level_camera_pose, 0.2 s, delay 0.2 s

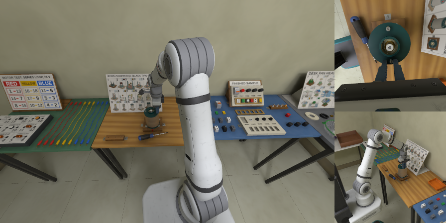R -63 554 561, 0 100 1, -3 -1 100, 15. Base. Camera 710, 0 71 71, 100 0 0
R484638390500600501497499600015 B500500500

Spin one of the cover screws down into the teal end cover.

R482638392500600500497500600013
